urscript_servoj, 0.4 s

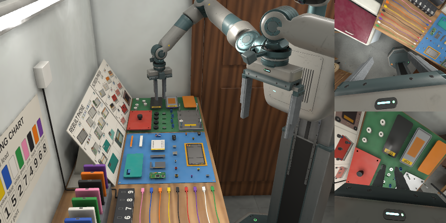R joints 46 117 -89 106 -79 47 -87, 194 -733 96, 1 1 -100, -95 32 0, 32. L joints 116 37 -88 112 -64 98 -103, 499 153 426, 0 0 -100, 0 -100 0, 128. Torso joints 802. Base. Camera 1152 577 843, -54 -70 -46, -79 62 -2
servoj([0.7994, 2.0346, -1.5555, 1.8421, -1.3724, 0.8255, -1.5158]) # right
rq_move(192) # right
servoj([2.0179, 0.6458, -1.5299, 1.9553, -1.1196, 1.7160, -1.7900]) # left
rq_move(0) # left
set_torso([0.802])
set_base([0.000, 0.000, 0.0000])

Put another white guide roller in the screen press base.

servoj([0.8610, 1.9204, -1.5942, 1.4373, -1.1795, 0.9267, -1.7440]) # right
set_base([0.000, 0.000, 0.0003])
